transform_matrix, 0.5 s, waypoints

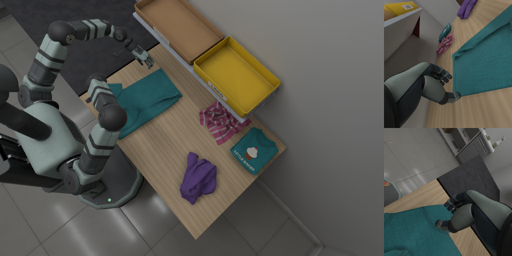R 299 163 934, 3 -17 -98, -20 96 -17, 36, tips 12 16 104, 18 64 105, 3 64 105, -11 64 102. L 585 193 920, 9 -11 -99, -45 88 -14, 36, tips 12 -15 105, 18 -63 105, 3 -64 105, -10 -64 102. Base. Camera 322 -501 1963, 23 23 -95, 81 -59 6
right matrix: -0.979 -0.199 0.033 0.299 -0.202 0.965 -0.170 0.163 0.002 -0.173 -0.985 0.934; gripper: 0.036; thumb: 0.012 0.016 0.104; index: 0.018 0.064 0.105; middle: 0.003 0.064 0.105; ring: -0.011 0.064 0.102
left matrix: -0.886 -0.453 0.094 0.585 -0.462 0.880 -0.114 0.193 -0.031 -0.144 -0.989 0.920; gripper: 0.036; thumb: 0.012 -0.015 0.105; index: 0.018 -0.063 0.105; middle: 0.003 -0.064 0.105; ring: -0.010 -0.064 0.102
base: 0.000 0.000 0.000

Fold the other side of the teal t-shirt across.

right matrix: -0.980 -0.199 0.031 0.300 -0.201 0.963 -0.179 0.163 0.005 -0.181 -0.983 0.933; thumb: 0.012 0.015 0.104; ring: -0.011 0.065 0.102
left matrix: -0.886 -0.454 0.091 0.586 -0.462 0.878 -0.122 0.193 -0.024 -0.151 -0.988 0.919
base: 0.014 -0.071 0.274
